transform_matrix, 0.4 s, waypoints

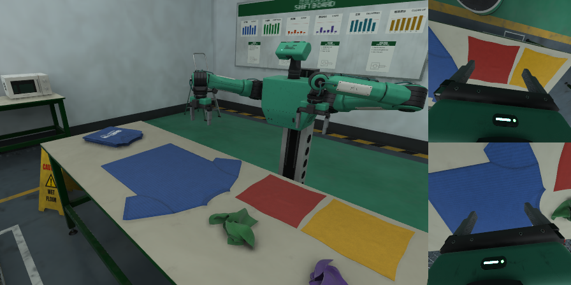R 665 -195 1092, 0 0 -100, 0 100 0, 110. L 452 294 1108, 0 0 -100, 0 100 0, 110. Base. Camera 1523 679 1459, -69 -62 -37, -67 74 0
right matrix: -1.000 0.000 -0.001 0.665 0.000 1.000 -0.003 -0.195 0.001 -0.003 -1.000 1.092; gripper: 0.110
left matrix: -1.000 0.000 -0.002 0.452 0.000 1.000 -0.002 0.294 0.002 -0.002 -1.000 1.108; gripper: 0.110
base: 0.000 0.000 0.000

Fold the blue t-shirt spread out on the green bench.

right matrix: -1.000 0.000 0.000 0.665 0.000 1.000 -0.001 -0.196 0.000 -0.001 -1.000 1.091
left matrix: -1.000 0.000 -0.001 0.453 0.000 1.000 -0.001 0.293 0.001 -0.001 -1.000 1.109
base: 0.039 -0.120 -0.011
